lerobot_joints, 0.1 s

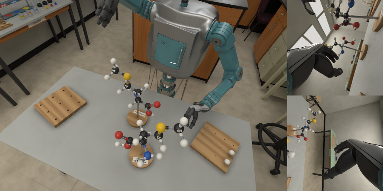R joints 126 14 -72 67 75 -80 -11, 587 -61 571, 55 -29 -79, 57 81 10, 87, tips 15 -4 125, 24 98 126, 6 98 125. L joints -20 33 5 118 47 3 -45, 464 334 116, 87 15 -47, -48 49 -73, 33, tips 15 -23 124, 24 -71 125, 6 -71 125. Torso joints 352. Base. Camera 918 338 779, -54 -35 -77, -59 81 5
{"right_j1.pos": 125.8, "right_j2.pos": 14.3, "right_j3.pos": -71.6, "right_j4.pos": 66.8, "right_j5.pos": 74.6, "right_j6.pos": -80.3, "right_j7.pos": -10.8, "right_grip.pos": 91, "right_thumb_x.pos": 15.0, "right_thumb_y.pos": -4.3, "right_thumb_z.pos": 124.9, "right_index_x.pos": 23.5, "right_index_y.pos": 98.1, "right_index_z.pos": 125.5, "right_middle_x.pos": 6.0, "right_middle_y.pos": 98.4, "right_middle_z.pos": 125.3, "left_j1.pos": -20.4, "left_j2.pos": 32.7, "left_j3.pos": 4.9, "left_j4.pos": 117.6, "left_j5.pos": 46.8, "left_j6.pos": 3.4, "left_j7.pos": -45.2, "left_grip.pos": 35, "left_thumb_x.pos": 14.6, "left_thumb_y.pos": -23.1, "left_thumb_z.pos": 124.2, "left_index_x.pos": 24.1, "left_index_y.pos": -71.5, "left_index_z.pos": 125.5, "left_middle_x.pos": 6.1, "left_middle_y.pos": -71.1, "left_middle_z.pos": 125.2, "t1.pos": 352.1, "forward.pos": 0.0, "left.pos": 0.0, "turn_left.pos": 0.0}

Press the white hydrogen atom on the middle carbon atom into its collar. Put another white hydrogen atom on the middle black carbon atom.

{"right_j1.pos": 123.9, "right_j2.pos": 9.2, "right_j3.pos": -71.0, "right_j4.pos": 61.3, "right_j5.pos": 75.7, "right_j6.pos": -82.6, "right_j7.pos": 1.2, "right_grip.pos": 91, "right_thumb_x.pos": 15.1, "right_thumb_y.pos": -3.6, "right_thumb_z.pos": 124.9, "right_index_x.pos": 24.4, "right_index_y.pos": 97.6, "right_index_z.pos": 125.5, "right_middle_x.pos": 5.9, "right_middle_y.pos": 98.7, "right_middle_z.pos": 125.2, "left_j1.pos": -23.1, "left_j2.pos": 34.0, "left_j3.pos": 10.9, "left_j4.pos": 117.0, "left_j5.pos": 48.9, "left_j6.pos": -1.3, "left_j7.pos": -42.4, "left_grip.pos": 34, "left_thumb_x.pos": 14.9, "left_thumb_y.pos": -23.1, "left_thumb_z.pos": 124.2, "left_index_x.pos": 24.1, "left_index_y.pos": -71.5, "left_index_z.pos": 125.5, "left_middle_x.pos": 6.1, "left_middle_y.pos": -71.7, "left_middle_z.pos": 125.1, "t1.pos": 352.1, "forward.pos": 0.1, "left.pos": 0.0, "turn_left.pos": 0.0}
